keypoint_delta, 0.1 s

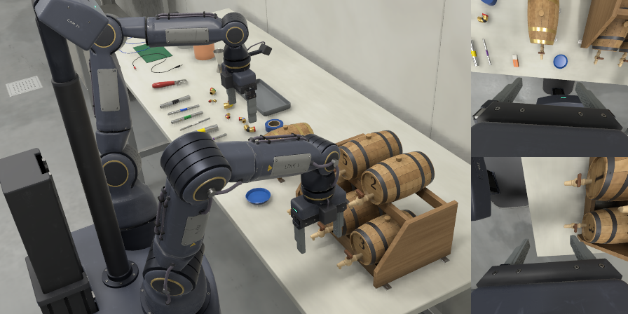R 101 881 964, 1 100 0, 89 -1 45, 83. L -55 769 1371, 0 100 0, 44 0 -90, 110. Camera 1887, -5 56 83, 100 9 0

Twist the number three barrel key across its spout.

R498500499474498486522501511 L501500500500501501500501501
